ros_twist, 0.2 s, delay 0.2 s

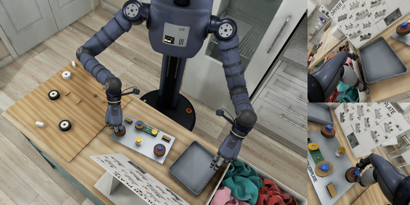R 554 -167 81, 0 0 -100, 96 28 0, 12, tips 15 32 124, 24 59 125, 6 60 125, -9 40 62, -21 40 55. L 599 310 118, 0 0 -100, -94 33 0, 96, tips 15 12 123, 24 -105 124, 6 -106 125, -10 -40 66, -21 -39 60. Base. Camera 1061 75 1075, -57 -9 -82, -23 97 5

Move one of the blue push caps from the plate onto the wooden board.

right_twist: {linear: {x: -0.013, y: -0.037, z: 0.056}, angular: {x: 0.00, y: 0.00, z: -0.19}}
right_gripper: {position: 0.000}
right_thumb: {thumb_x: 0.000, thumb_y: 0.000, thumb_z: 0.000}
right_index: {index_x: 0.000, index_y: 0.000, index_z: 0.000}
right_middle: {middle_x: 0.000, middle_y: 0.000, middle_z: 0.000}
right_ring: {ring_x: 0.000, ring_y: 0.000, ring_z: -0.008}
right_little: {little_x: -0.001, little_y: 0.003, little_z: -0.005}
left_twist: {linear: {x: 0.000, y: 0.000, z: 0.000}, angular: {x: 0.00, y: 0.00, z: 0.00}}
left_gripper: {position: 0.096}
left_thumb: {thumb_x: 0.000, thumb_y: 0.000, thumb_z: 0.000}
left_index: {index_x: 0.000, index_y: 0.000, index_z: 0.000}
left_middle: {middle_x: 0.000, middle_y: 0.000, middle_z: 0.000}
left_ring: {ring_x: 0.000, ring_y: 0.000, ring_z: 0.000}
left_little: {little_x: 0.000, little_y: 0.000, little_z: 0.000}
cmd_vel: {linear: {x: 0.000, y: 0.000}, angular: {z: 0.00}}
